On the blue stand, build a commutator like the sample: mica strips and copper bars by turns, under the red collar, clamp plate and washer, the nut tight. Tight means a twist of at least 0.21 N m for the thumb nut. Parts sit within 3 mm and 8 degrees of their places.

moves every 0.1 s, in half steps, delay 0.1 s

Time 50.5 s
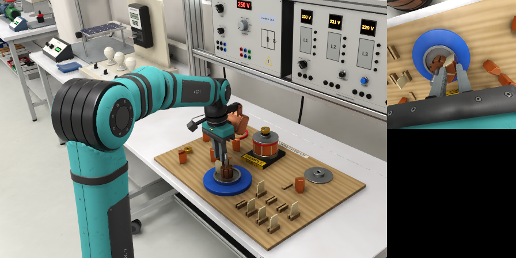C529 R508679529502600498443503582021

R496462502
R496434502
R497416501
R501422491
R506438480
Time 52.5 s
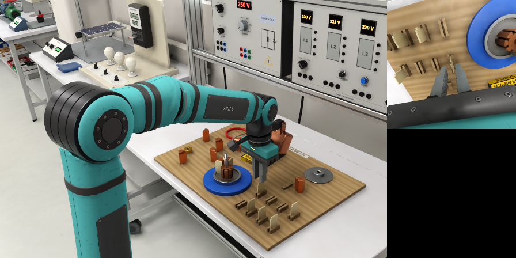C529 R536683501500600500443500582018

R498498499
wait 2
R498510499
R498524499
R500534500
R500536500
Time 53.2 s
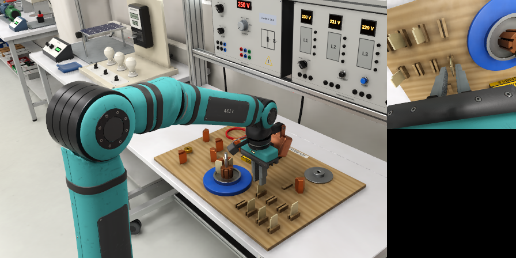C529 R536686501500600500443500582018

R499524497
R499512497
R499502497
R498498499500500500483
R498498499
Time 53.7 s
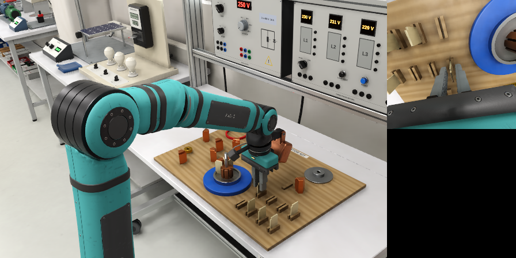C529 R536690501500600500443500582018

hold
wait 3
R498496499
R498484499
R498468499
R498440499
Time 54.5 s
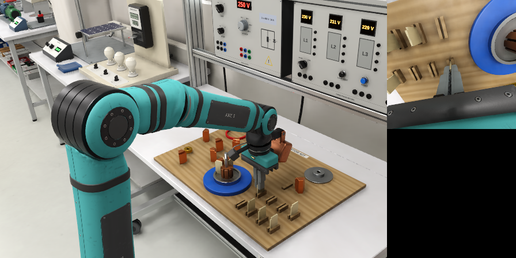C529 R536689501500600500443500582003

R497420498502502501500
R480418494500504500500
R460432492500510500500
R420458494500518500500
R388478502500530500500
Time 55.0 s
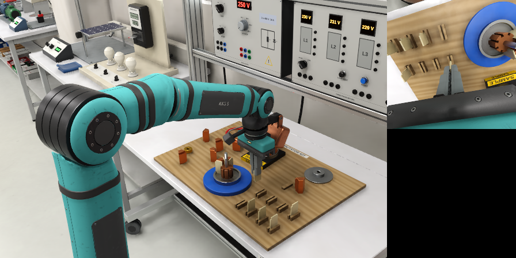C529 R532675501500600500446500584003

R370494530500538500500
R373498562500542500500
R397500592501540503500
R424500605501536503500
R454498588501526503500
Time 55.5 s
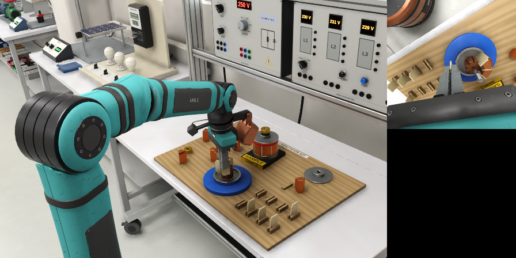C529 R509674511501600500469501595003

R474498561499516502500
R488498530
hold
R500498502502502500500
hold
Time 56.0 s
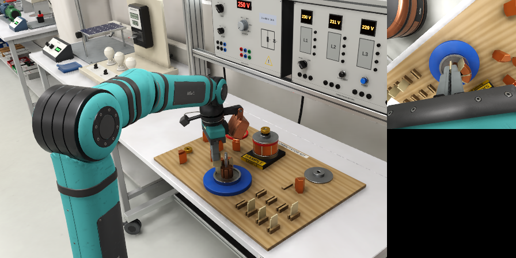C529 R504674521500600499479501598003

hold
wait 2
R500502498
R500506498500498498500
R500512498
R500512498
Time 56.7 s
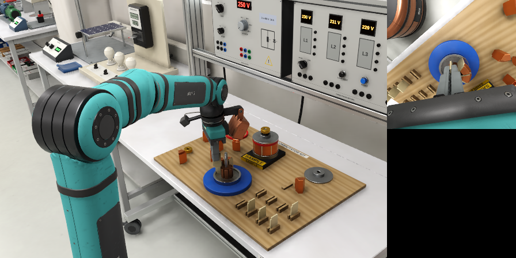C529 R504675521500600500479500598003

R500512498
R500512498
R500512498
R500512498
R500512498
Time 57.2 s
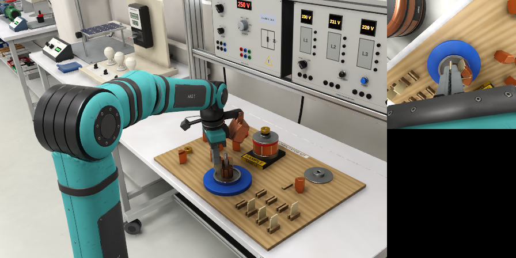C529 R505678521501600500478500598003

R498512498
R498512498
R498512498
R500512498
R500512498
